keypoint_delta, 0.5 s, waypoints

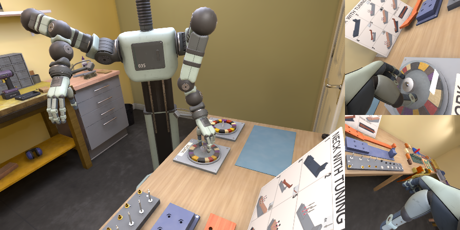R -356 254 602, 0 100 0, 1 0 -100, 81, tips 13 -10 103, 18 89 104, 3 90 105, -11 90 102. L 83 485 691, -6 100 -3, -46 0 89, 27, tips 13 -12 104, 13 -66 105, 5 -36 60, -8 -35 52. Base. Camera 526, -4 43 90, 100 9 0

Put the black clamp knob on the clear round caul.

R500500500500500500500500500 L502485500501500496498500504t500500500i500500500m500500502r500501503 B500500500
